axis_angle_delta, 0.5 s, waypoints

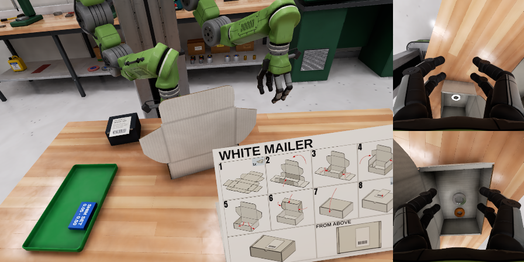R 423 -72 122, 0 1 -100, -99 14 0, 81, tips 18 -49 146, 18 48 146, -18 48 146, -18 -48 147. L 440 284 171, -1 0 -100, 100 0 -1, 52, tips 19 34 147, 18 -34 146, -18 -34 146, -18 34 147. Base. Camera 999 -190 601, -74 23 -63, 38 92 -10

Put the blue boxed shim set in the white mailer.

right position: -0.9 -18.9 -0.7; rotation: -0.06 0.02 -1.00 9.4; gripper: 10.6; thumb: 0.0 -1.2 0.0; index: 0.0 1.3 0.0; middle: 0.0 1.3 0.0; ring: 0.0 -1.3 0.0
left position: 0.0 -0.1 0.0; rotation: 0.99 -0.15 -0.04 0.1; gripper: 5.3; thumb: 0.0 0.1 0.0; index: 0.0 0.0 0.0; middle: 0.0 0.0 0.0; ring: 0.0 0.1 0.0
base: 0.0 0.0 0.0
